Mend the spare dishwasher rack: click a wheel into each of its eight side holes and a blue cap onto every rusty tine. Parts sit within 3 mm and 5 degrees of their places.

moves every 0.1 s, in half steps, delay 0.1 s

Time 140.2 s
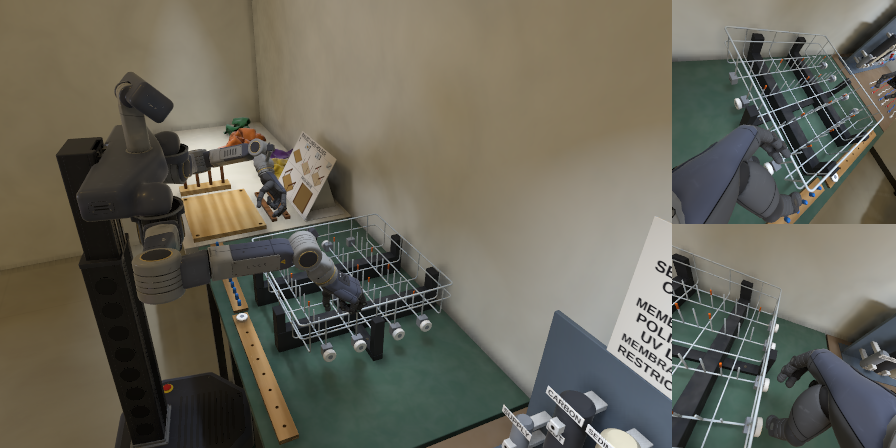C528 R503690493486597519598512513046t515517624i524577626m506577625r490540566l479539560e412634448 L441684617467553421412453505046t514484624i524423625m507422625r490460566l479461560e367668693

L462510369519534471500
L465516369518534472500
L465520369518534472500e636464464
L468526369518534469500e649456440
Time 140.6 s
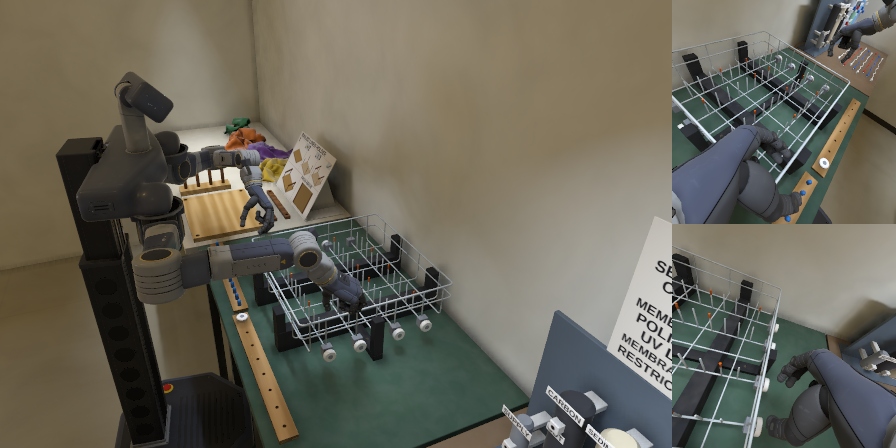C528 R503690493486597519598512513046t515517624i524577626m506577625r490540566l479539560e412634448 L432687589462572442408471525046t514484624i524423625m507422625r490460566l479461560e387664691

L469532370519536468500
L472542373522538465500
L477556382524540464500
L486574406525542463500e591494371
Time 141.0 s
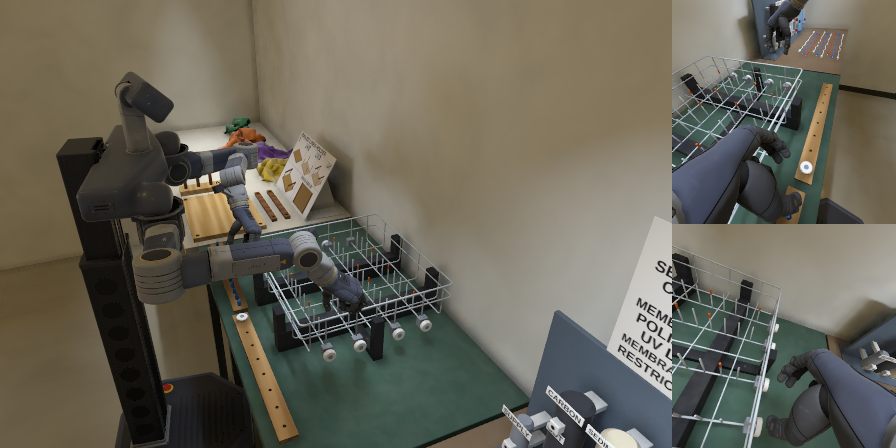C528 R503690493486597519598512513046t515517624i524577626m506577625r490540566l479539560e412634448 L425695561468588465414488549046t514484624i524423625m507422625r490460566l479461560e421656670

L497590432524542461500e559498393
L507604455523540463500
L515608472521538467500
L517594489518528475500e510524458
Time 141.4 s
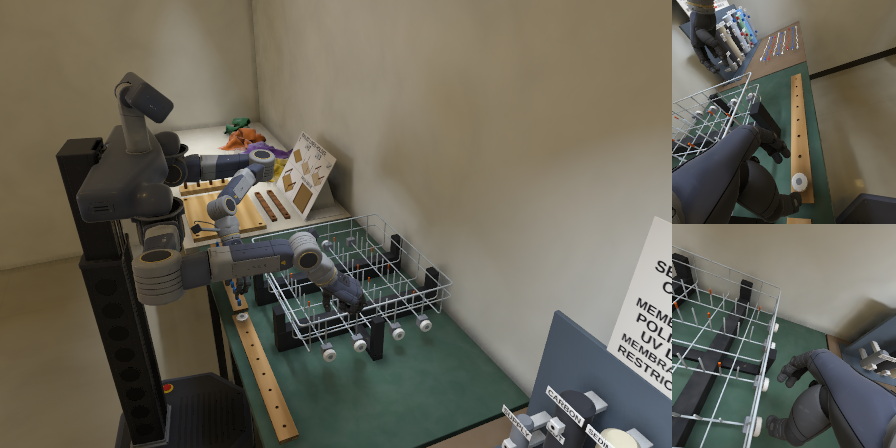C528 R503690493486597520598512513046t515517624i524577626m506577625r490540566l479539560e412634448 L424714545487599490432499574046t514484624i524423625m507422625r490460566l479461560e435656645

L517572501512518483500e504516477
L510538505505508490500
L503512503
hold
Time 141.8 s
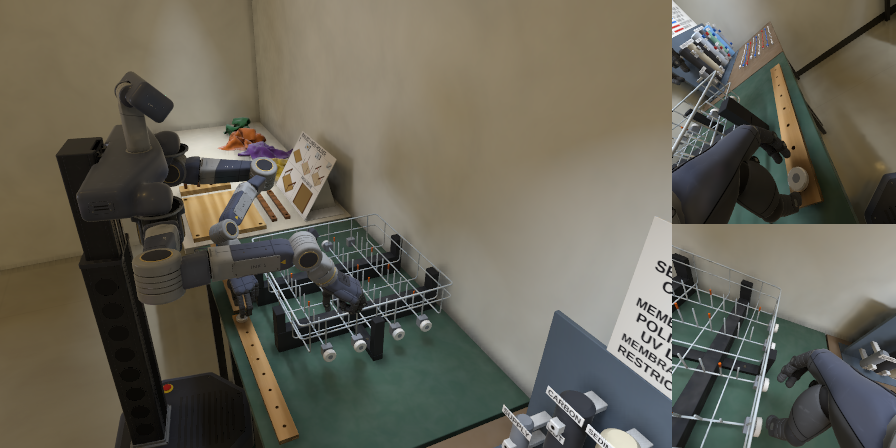C528 R503690493486597520598512513046t515517624i524577626m506577625r490540566l479539560e412634448 L428730543500600500445500584046t514484624i524423625m507422625r490460566l479461560e437660639

hold
L499510501
L499522501t501496500i500504500m500505500
L497526503t501495500i500505500
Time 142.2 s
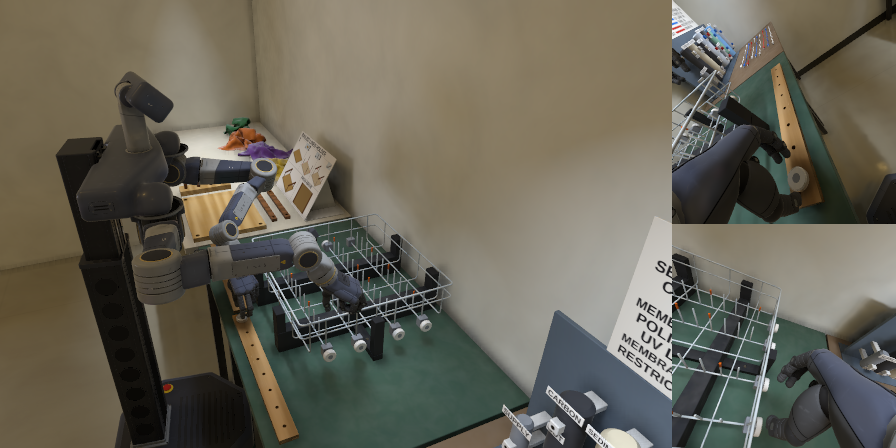C528 R503690493486597520598512513046t515517624i524577626m506577625r490540566l479539560e412634448 L428731543500600500445500583046t514484624i524423625m507422625r490460566l479461560e436661639

L497526503i500505500m500505500
L499520501t500496500i500505500m500505500
L499514501t500496500i500505500m500505500
Lt500496500i500505500m500505500
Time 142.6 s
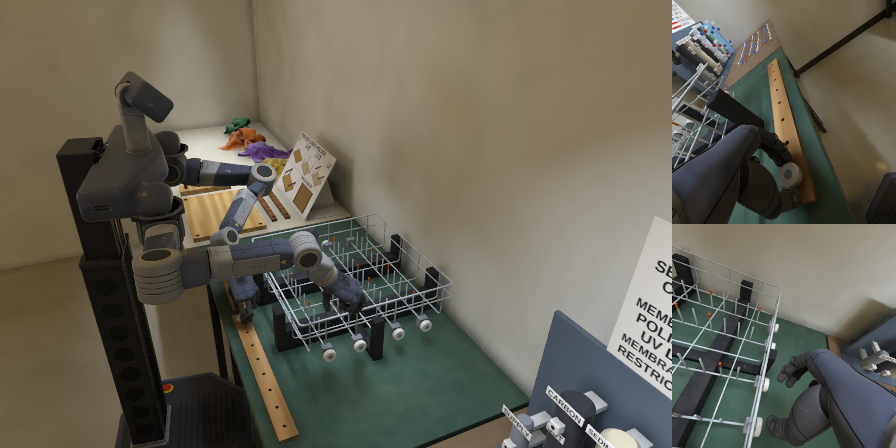C528 R503690493486597520598512513046t515517624i524577626m506577625r490540566l479539560e412634448 L428737543500600500445500583036t515479624i524429625m507429625r490460566l479461560e435665639

Lt500496500i500505500m500506500
Lt500498500i499501500m500502500
Lt500492498i499503499m500503498r500499498l500500499
Lt501485496i499505498m499506497r500500497l500500497
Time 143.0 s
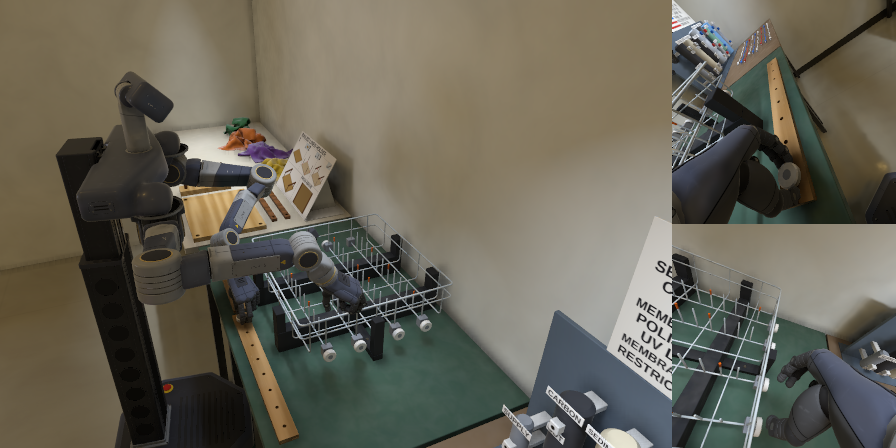C528 R503690493486597520598512513046t515517624i524577626m506577625r490540566l479539560e412634448 L428737543500600500445500583030t515478625i524432626m507433626r490460566l479461560e435666639

L499496501t501484496i499507498m499507497l501500497
L496480501t501484496i499508498m499508497r500500497e506482497
L494460503499498501500r500500497l501499497e507470502
L493440504496494504500e505464511
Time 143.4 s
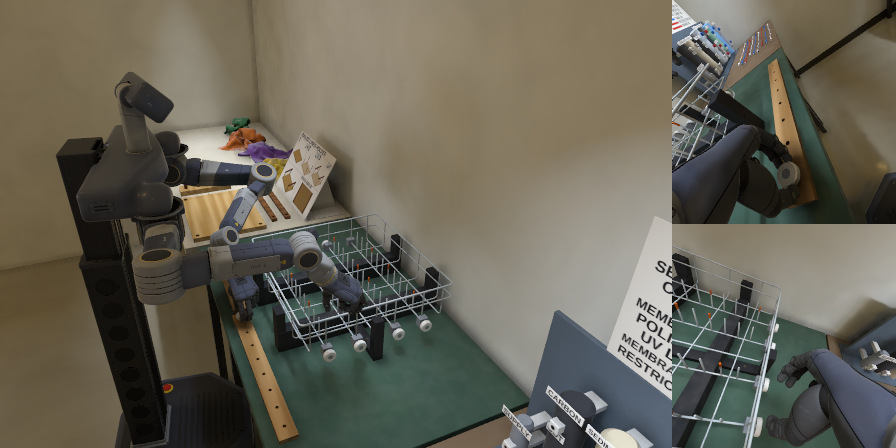C528 R503690493486597520598512513046t515517624i524577626m506577625r490540566l479539560e412634448 L428735543500600500444500583028t515475624i524432625m506433625r490460563l479461557e436664639

L491422508493490510500r500500497l500500498
L488402517485480516500r500499497l500500498
L486390526478470523500e481470559
L491394544475462529500e469474584
